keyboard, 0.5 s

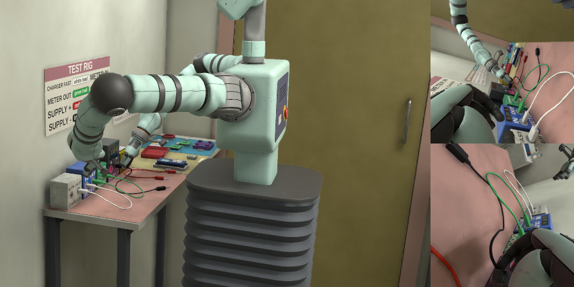R -288 615 1928, -41 91 10, -25 0 -97, 0, tips 16 29 90, 16 44 91, 6 36 59. L -331 518 1578, -34 86 39, -31 30 -90, 8, tips 15 -25 91, 15 -54 92, 6 -36 62. Base. Camera 651, 1 25 97, 100 -6 0

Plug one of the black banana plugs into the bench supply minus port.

R> d9 s2 z5 thumb 0 -7 2 index -1 10 1 middle 0 1 2 L> a2 f1 w1
